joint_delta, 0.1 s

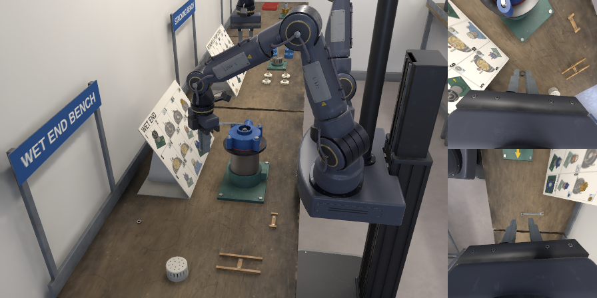R joints -16 5 -15 84 -19 92 82, 402 -306 402, 0 0 -100, 99 15 0, 25. L joints -43 32 -40 97 0 59 50, 464 153 228, 1 0 -100, -68 73 0, 12. Torso joints 528. Base. Camera 181 1218 888, 18 -84 -52, -98 -19 -3

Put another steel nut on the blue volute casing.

L398500439529533510735498 B500500500
